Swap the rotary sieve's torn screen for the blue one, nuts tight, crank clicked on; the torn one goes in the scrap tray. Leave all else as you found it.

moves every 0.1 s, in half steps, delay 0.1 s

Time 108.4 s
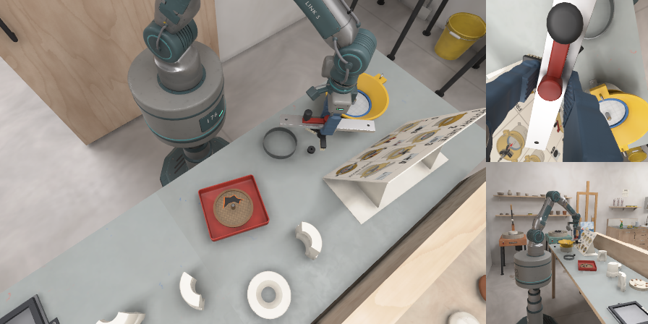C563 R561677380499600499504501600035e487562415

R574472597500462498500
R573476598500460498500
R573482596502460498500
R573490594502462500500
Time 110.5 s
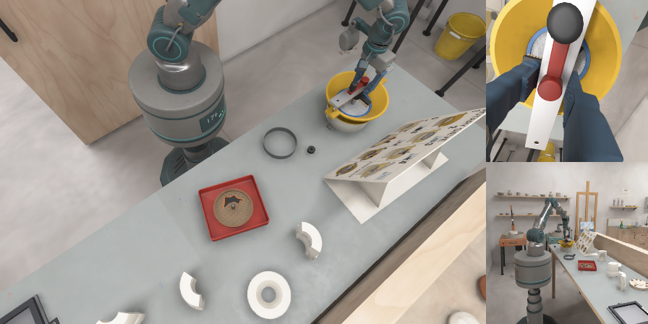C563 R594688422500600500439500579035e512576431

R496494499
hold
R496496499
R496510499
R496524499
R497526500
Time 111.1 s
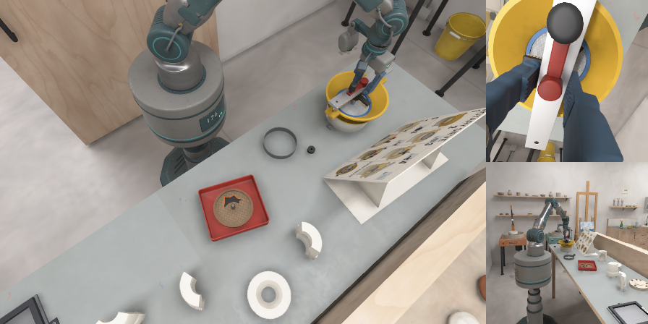C563 R594690422500600500439500579035e512576430

R498518499
R497514500
R496514499
R497508500
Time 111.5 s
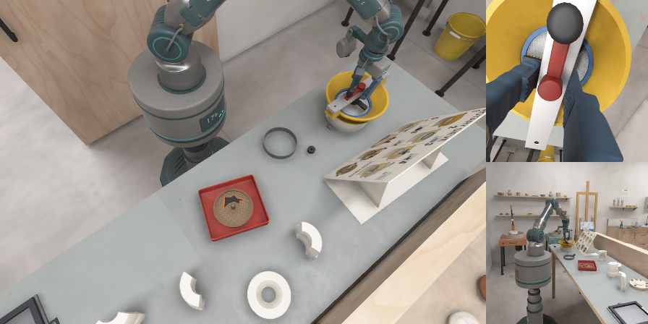C563 R594696422500600500439500579035e514578430

R498502499
hold
hold
hold
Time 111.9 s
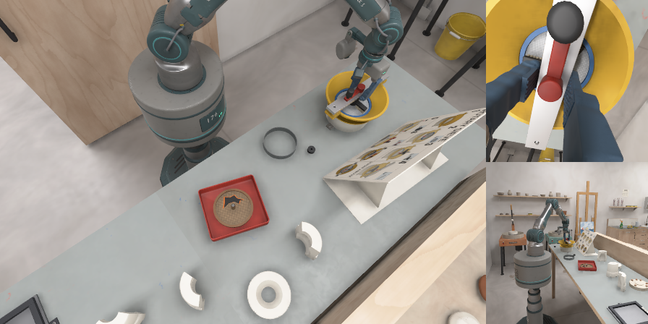C563 R594697422499600499439500579035e515579430

R497506500
R497512500
R497512500
R496508499
R496510499
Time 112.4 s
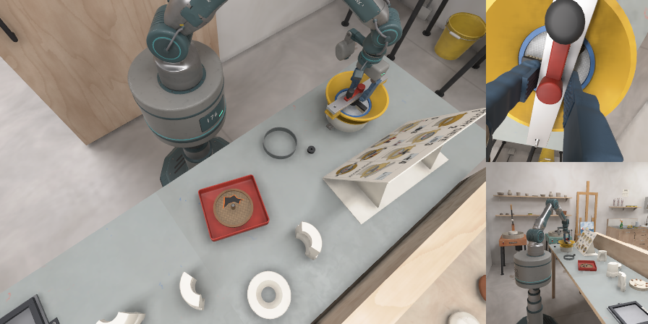C563 R594698422500600499439501579035e516580430

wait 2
R496504499
R496500499
R497498498
R500498497
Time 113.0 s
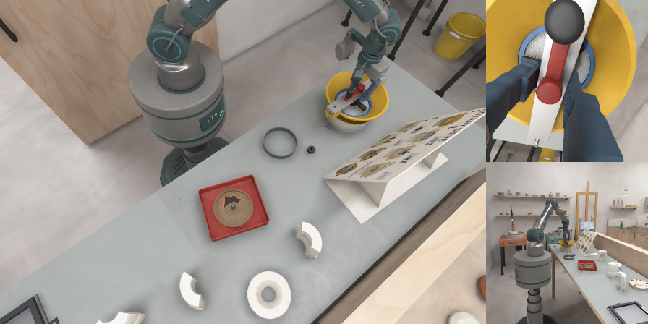C563 R594698422500600499439500579035e515580430

R498498499
R497496500
R496496502
hold
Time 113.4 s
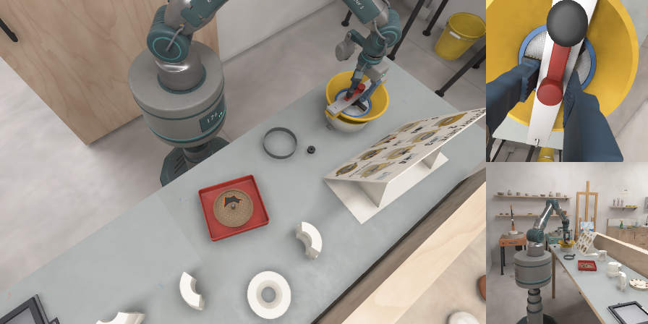C563 R595698422500600500439500579035e515580430

R494496501
R493496500
R492496497
R494496498499500502500
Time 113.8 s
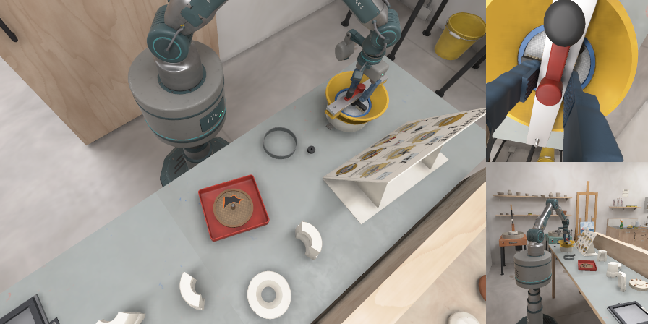C563 R594698422501600500439500579035e515579430

R495496496
R498496496499502502500
R497496498
hold
R497500500
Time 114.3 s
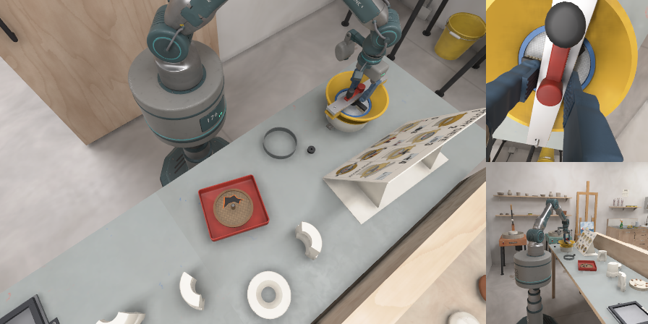C563 R594698422500600500439500579035e515579430

R497504500
R496504499
R496502499499500502500
R496500499
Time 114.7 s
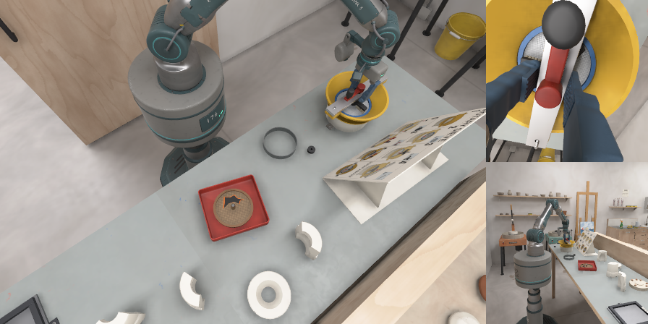C563 R594699422501600500439500579035e515580430

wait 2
R496498499499500502512
hold
R496496499
hold
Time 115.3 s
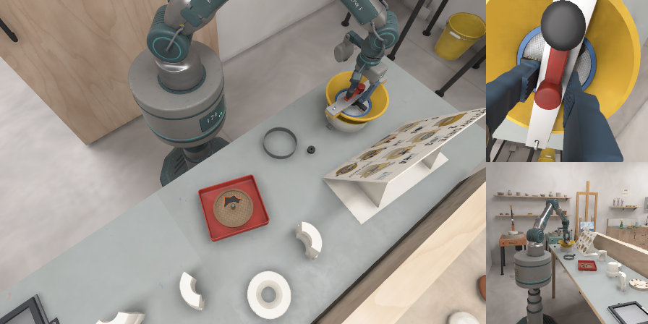C563 R594700422501600500439500579036e515579430

hold
hold
hold
hold
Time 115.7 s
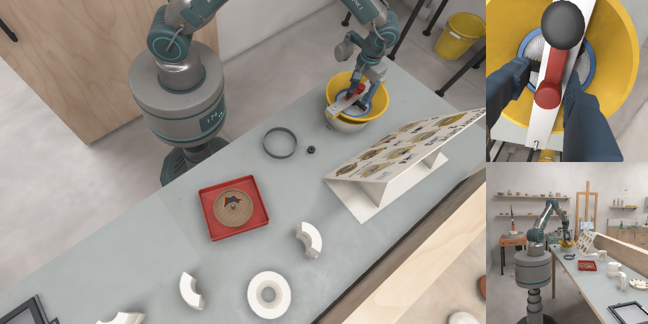C563 R594699422500600500439500579048e516580430

R496472502
R495444504
R494420505500498500500
R498416509500496500500
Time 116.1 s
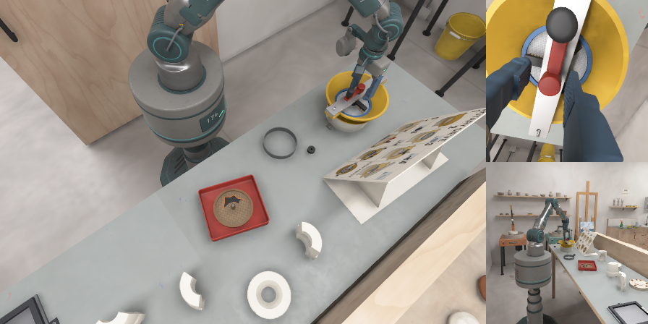C563 R594692423500600500439500579048e513577431

R511434531500492500500
R522464557502488501490
R532494582500486503500
R536512593500484500500
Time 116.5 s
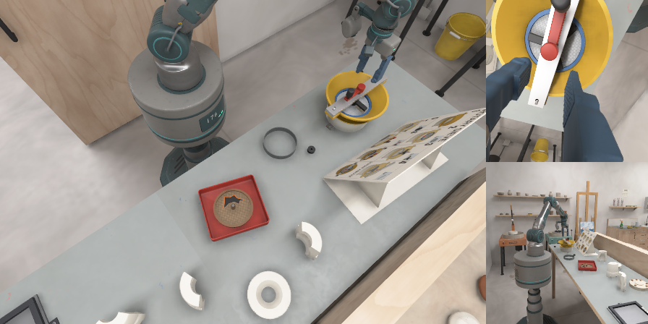C563 R597681431500600500434500575047e510574434

R537522600500482500500
R535526599501480499500
R535538595501482499500
R533548589501482499500
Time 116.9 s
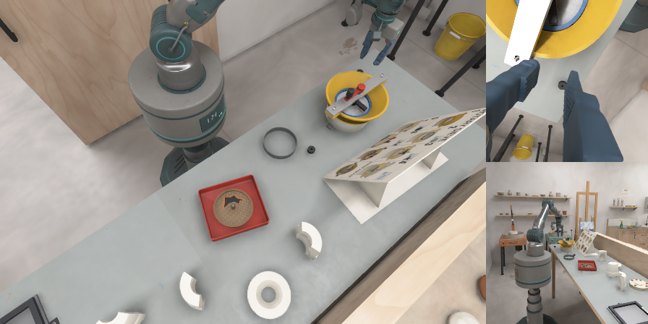C563 R606686453499600500424500565038e518582443

R528564579502482499500
R525576567502482499500
R517586547500482497500
R512588531501484497500
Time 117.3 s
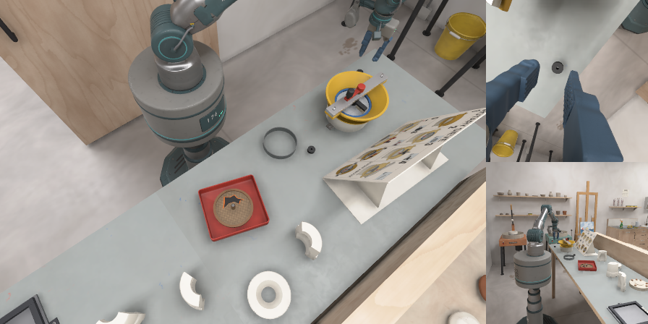C563 R612701469499600499416499555038e526594452

R503568515502488499500
R499544505502492499500
R498522501
R497512499501498497500
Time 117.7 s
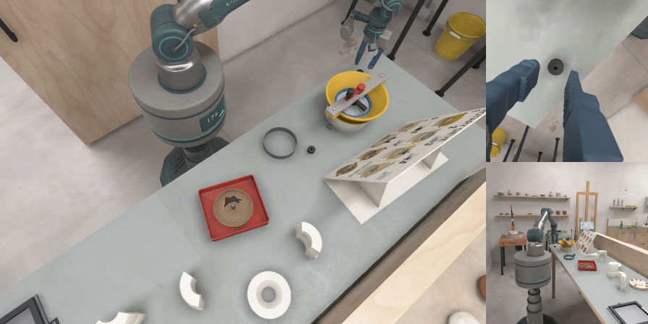C563 R613715472499600500412500548038e531603455

hold
R497498499
R497496499500500500500
hold
hold
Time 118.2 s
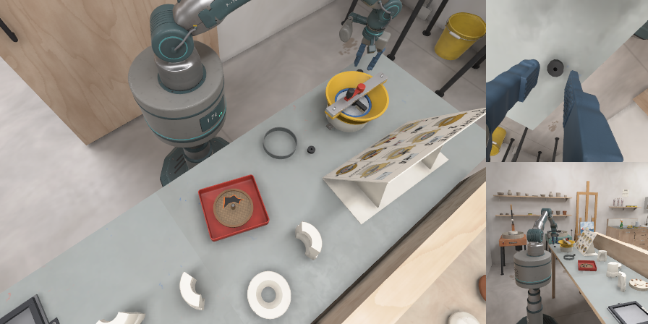C563 R613716472500600500412500547038e532604455

R497520499
R499542498
R503548496
R505534497
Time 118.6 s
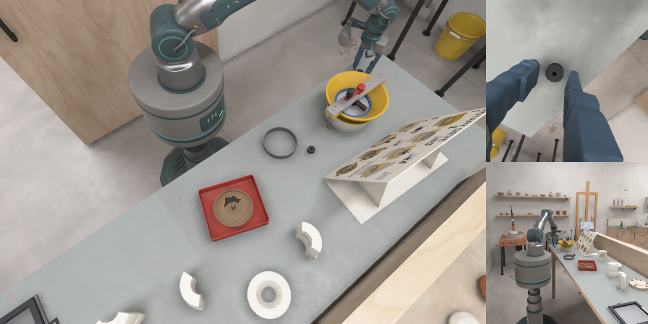C563 R614722472500600500412500547038e533607455

R501520497
R499510498
hold
hold
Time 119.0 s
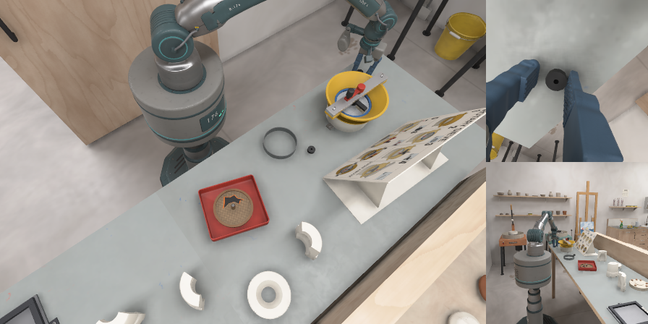C563 R615727471500600500412500547038e535611455

R497496499500500500462
hold
hold
hold
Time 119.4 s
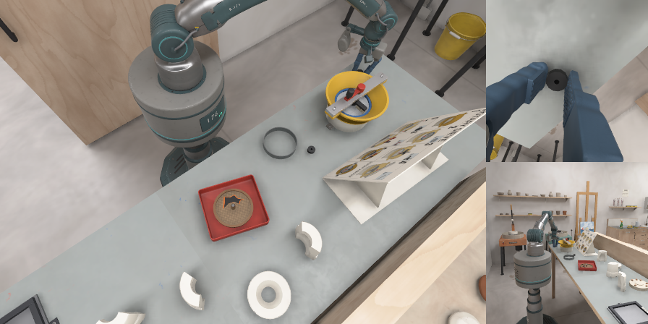C563 R615727471500600500412500547027e535611455

hold
hold
R497472499500486500500
R496442497500468500500
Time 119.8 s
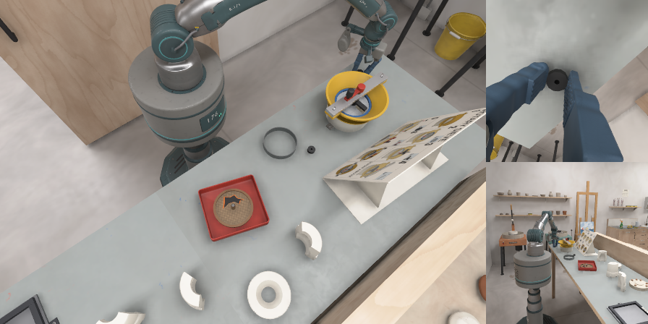C563 R615727471500600500411500546026e535611455

R496412488500442500500
R498400479500422500500
R503396464500414500500
R503402449500412500500
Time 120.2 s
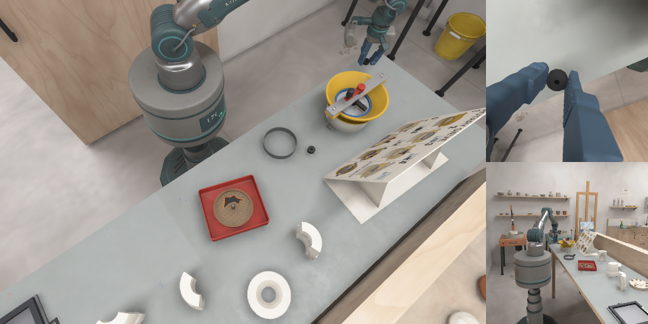C563 R615708468500600500400500501026e531602453

R504412432500410500500
R506424419498410500500
R510436409498412499500
R511448405498414499500
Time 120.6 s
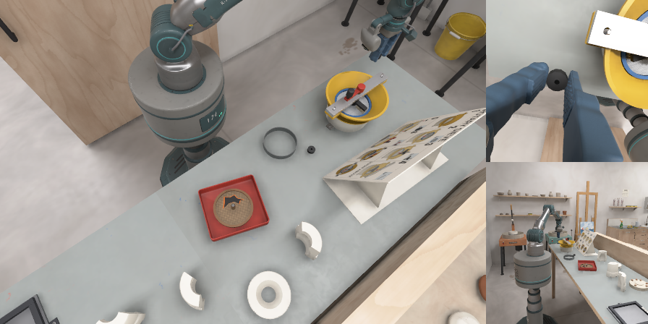C563 R617691453500600500421500439026e527594446

R509466409500420500500
R505486421500430500500
R504508449499448498500
R500520476497468499500
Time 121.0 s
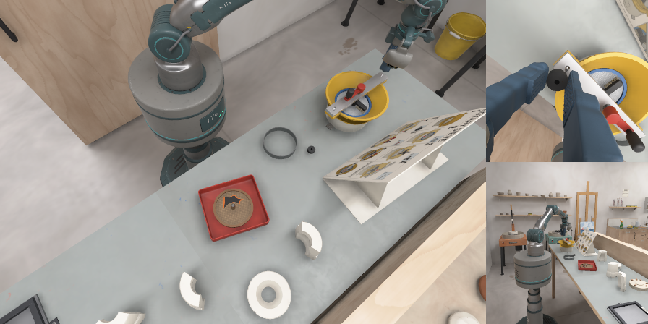C563 R620686435500600501465501406026e528594437

R498518494497484499500
R498510499
R496502499
hold
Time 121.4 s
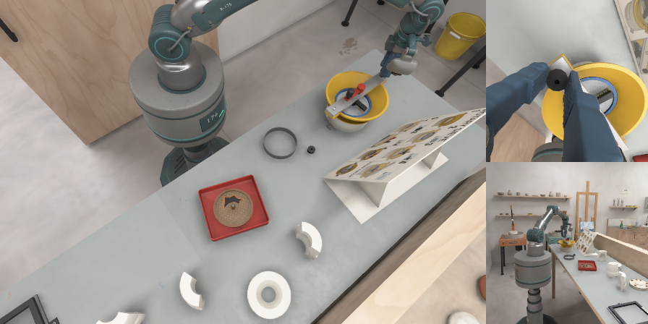C563 R620690433500600500475500403026e528595435

hold
hold
R498504501
R496510501
R496508501
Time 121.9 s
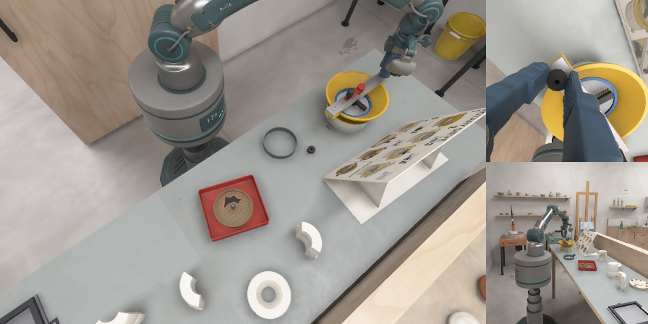C563 R620691433500600500475500403026e529596435

R496502499
R498500499
hold
hold
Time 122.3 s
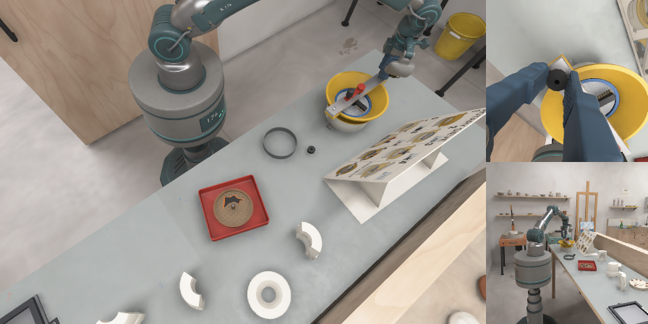C563 R620692433500600500475500403026e529596435

hold
R496502501
R496506501500508500500
R492506502500550500500
R487502506502594499500
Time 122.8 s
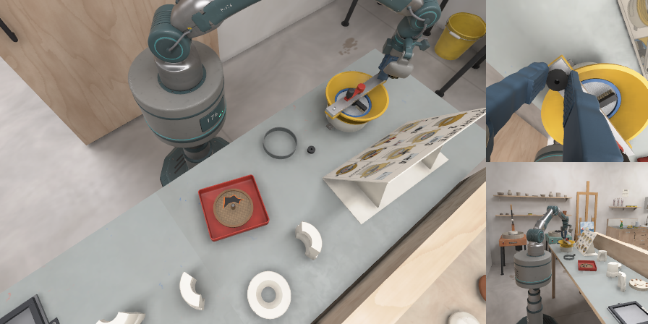C563 R620693434500600500469500405026e529597435

R486502508502616499500
R488502511503622500500
R491502513503622500500
R495502513502622501500
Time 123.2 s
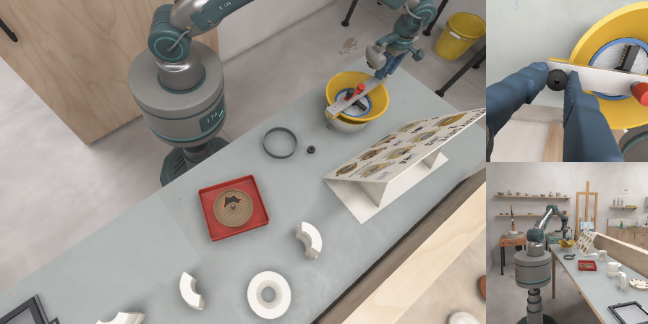C563 R618693435500600499408500461026e528595436

R498502514502622501500
R501502514502622500500
R504502513502622500500
R506502510502620499500
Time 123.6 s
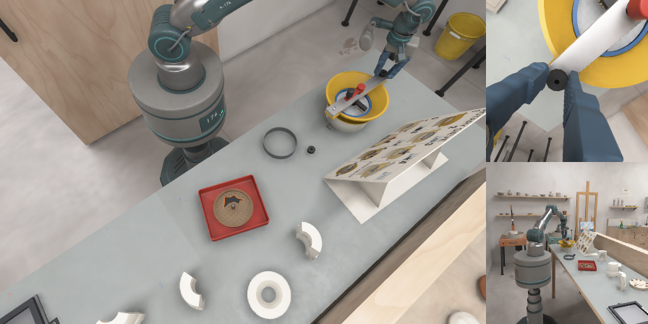C563 R618693438499600499412500548026e528595438

R509502509502620499500
R510502507501622499500
R511502504501622498500
R513502500501620498500
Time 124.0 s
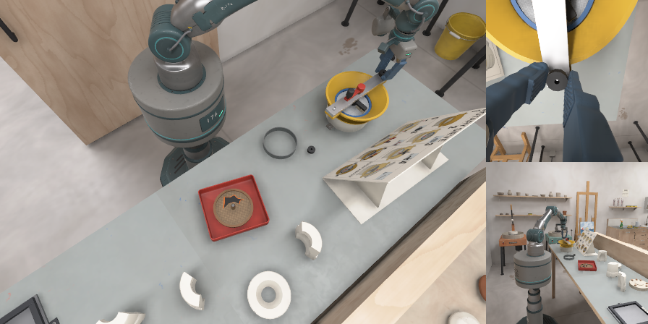C563 R620693440499600499482500598026e530597439

R512502497500620498500
R511502494500622498500
R509502490499622498500
R506502488500622500500
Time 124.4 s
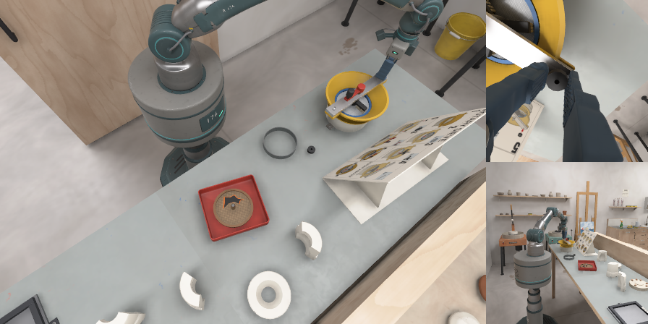C563 R623693439499600500566501575026e531600438

R504502487500622500500
R501502487500622500500
R498502485500620500500
R495502486500620500500
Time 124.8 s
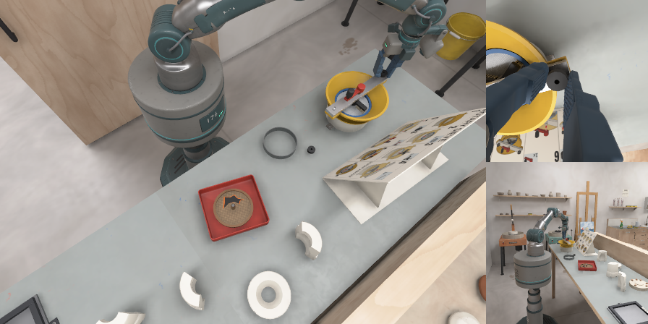C563 R624693437500600501600500496026e532602437

R492502487500622500500
R488502487498622501500
R486502490498622501500
R485502492500614500510
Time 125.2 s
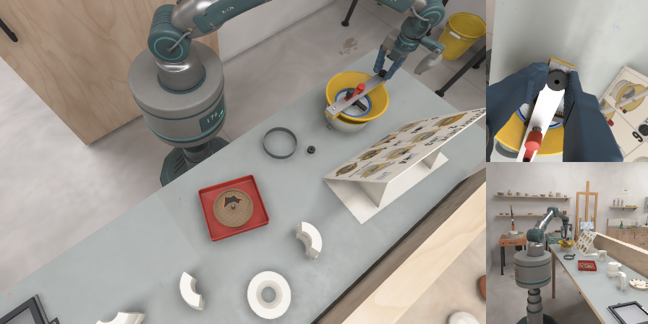C563 R623693434500600500559500420026e531600436

R489502496500572500500
R494502498499528502500
R496500501
R496496501500492500500
